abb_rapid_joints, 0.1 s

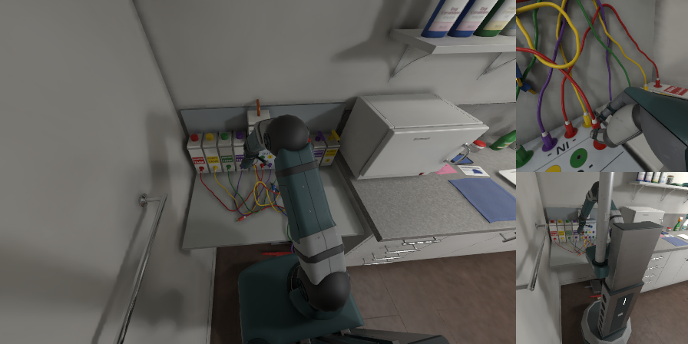R joints -10 43 95 15 -103, 679 68 962, 57 -50 -65, -3 78 -62, 3, tips 14 33 124, 18 58 126, 7 45 62. Torso joints 712. Base. Head -10 49. Camera 17 160 1661, 64 -11 -76, -17 -99 0
MoveAbsJ [-9.6,43.5,94.9,15.1,-103.2], vmax, fine, tool0;
g_MoveTo 3.4;
Set_thumb [14.5,33.5,124.3];
Set_index [17.8,58.4,126.3];
Set_middle [6.9,45.3,62.3];
Set_torso [712.2];
Set_base [0.0,0.0,0.0];
Set_head [-9.7,49.3];

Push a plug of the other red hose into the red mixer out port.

MoveAbsJ [-9.6,42.9,96.6,11.7,-99.6], vmax, fine, tool0;
g_MoveTo 0.0;
Set_thumb [18.9,49.6,119.2];
Set_index [18.9,43.2,120.8];
Set_middle [6.9,45.4,62.2];
Set_head [-9.8,49.3];
